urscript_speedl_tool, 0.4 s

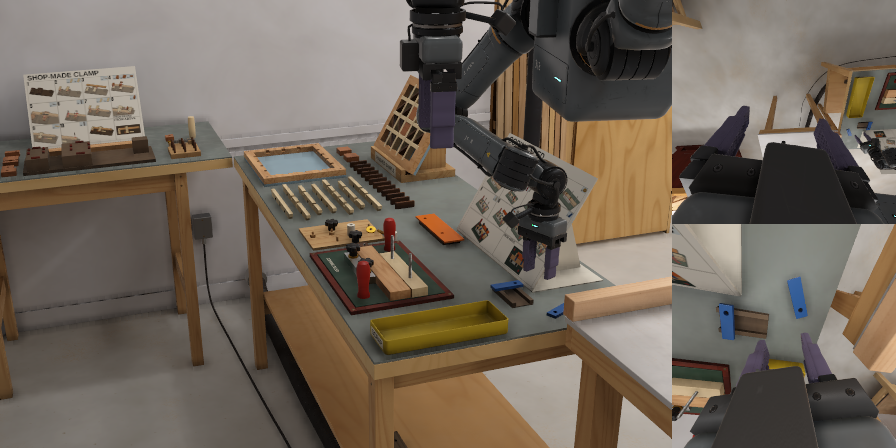R 428 778 1692, 0 100 0, 61 0 -79, 48. L 124 290 1079, 0 100 0, -4 0 100, 94. Base. Camera 883, -1 36 93, 100 2 0

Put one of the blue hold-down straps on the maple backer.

speedl(in_tool([0.081, 0.077, 0.104, -0.01, 0.01, -0.22]), a=5) # right
rq_move(126) # right
speedl(in_tool([0.000, 0.000, 0.000, 0.00, 0.00, 0.00]), a=5) # left
rq_move(0) # left
set_base([0.000, 0.000, 0.000])
